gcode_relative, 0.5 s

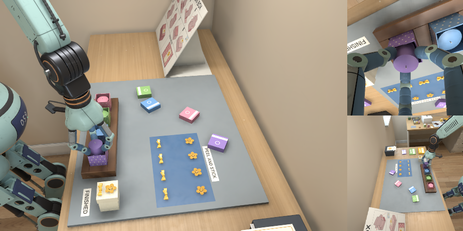R 335 -284 90, 8 -1 -100, 83 56 6, 33, tips 0 -23 147, 21 12 147, -23 13 146. Base. Camera 429 -859 673, 15 74 -66, 98 -19 1

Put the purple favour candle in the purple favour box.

G91 G1 X0.1 Y-0.1 Z-0.4 A0.0 B0.0 C0.0 S52.0
M100 (thumb) 0.0 -16.5 2.2
M100 (index) 15.6 9.1 3.1
M100 (middle) -13.4 7.7 2.2
